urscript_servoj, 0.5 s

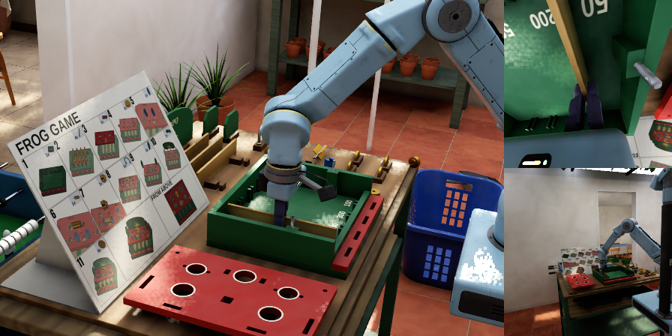R joints -35 37 -5 100 -9 51 14, 506 273 65, 0 0 -100, 0 100 0, 5. Torso joints 532. Camera 147 1438 730, 31 -85 -42, -93 -36 5
servoj([-0.6134, 0.6432, -0.0944, 1.7432, -0.1501, 0.8888, 0.2472])
rq_move(238)
set_torso([0.532])

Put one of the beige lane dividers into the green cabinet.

servoj([-0.6129, 0.6444, -0.0938, 1.7442, -0.1488, 0.8860, 0.2475])
rq_move(185)
